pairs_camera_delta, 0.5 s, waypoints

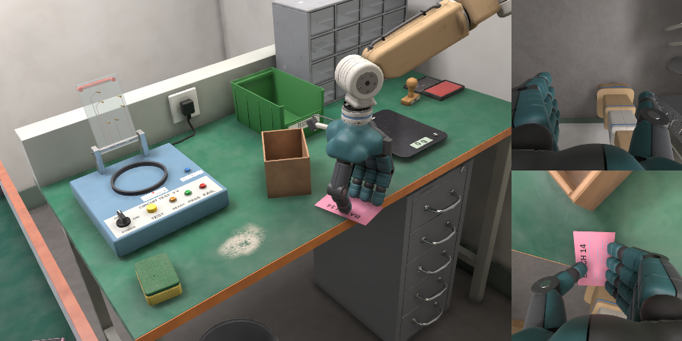R 209 54 1085, 6 87 49, 64 -41 65, 36, tips 0 -32 180, 43 29 184, 14 29 184, -14 29 184, -43 29 184. L 388 311 135, 10 84 54, -57 -40 72, 156, tips 0 97 180, 43 -93 183, 14 -93 183, -14 -93 183, -43 -93 183. Camera 678, -9 -84 -54

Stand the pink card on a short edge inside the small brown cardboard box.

R: position x=-14 y=+11 z=-14 rotation rx=+0.5 ry=+3.4 rz=+2.0 grip=-1 thumb thumb_x=+0 thumb_y=+0 thumb_z=+0 index index_x=+0 index_y=+0 index_z=+0 middle middle_x=+0 middle_y=+0 middle_z=+0 ring ring_x=+0 ring_y=+0 ring_z=+0 little little_x=+0 little_y=+0 little_z=+0 | L: position x=+0 y=+0 z=+0
